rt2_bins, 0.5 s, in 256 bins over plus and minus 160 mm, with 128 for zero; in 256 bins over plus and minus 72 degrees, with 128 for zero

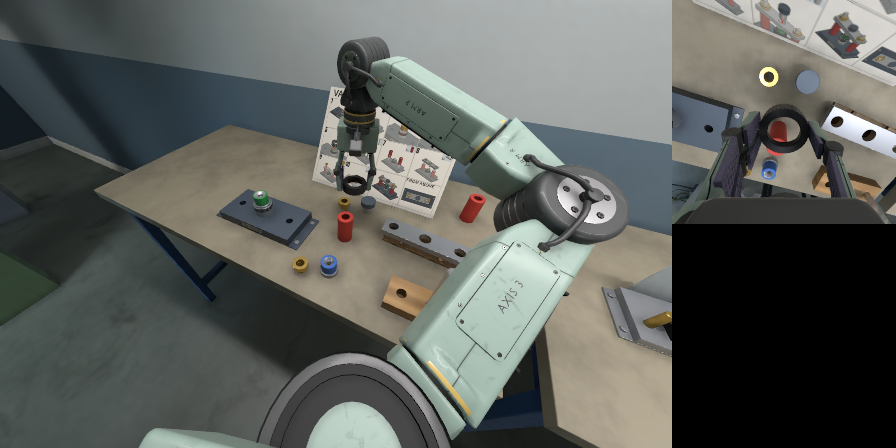R 704 48 140, 0 0 -100, 3 -100 0, 58. Base. Head 10 46. Camera 235 14 470, 69 12 -72, 17 -99 0

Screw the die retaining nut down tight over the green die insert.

0 125 149 142 128 128 138 152 128 128 128 128 128
